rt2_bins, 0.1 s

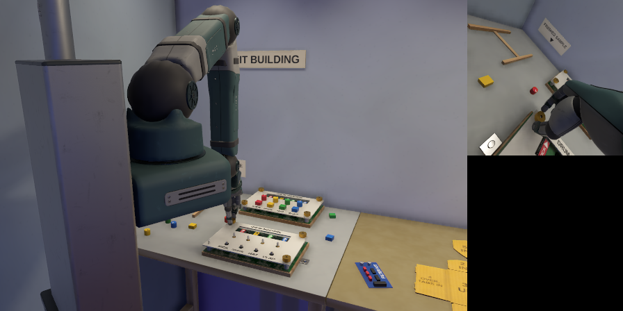R 411 297 51, 0 0 -100, 78 62 0, 14, tips 16 27 124, 15 67 125, 7 43 74. Base. Camera -223 -601 550, 56 79 -26, 81 -59 -1

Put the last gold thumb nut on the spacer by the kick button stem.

0 128 128 131 128 128 128 209 128 124 128 128 132 128 128 128 128 128 128 128
